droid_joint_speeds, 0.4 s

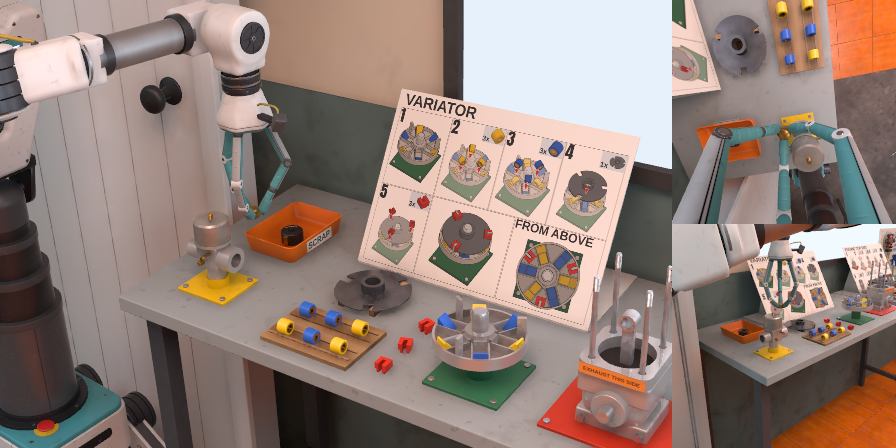R joints 110 9 -93 95 103 -87 -148, 555 118 147, 0 0 -100, -59 -81 0, 14, tips 0 -13 198, 11 7 199, -12 7 199. Torso joints 271. Camera 1702 -989 952, -58 66 -47, 77 64 -5

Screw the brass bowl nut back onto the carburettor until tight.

[0.04, 0.25, 0.08, 0.52, 0.05, 0.00, -0.20, 1.00, 0.000, 0.000, 0.000, 0.000, 0.000, 0.000, 0.000, 0.000, 0.000, -0.004]
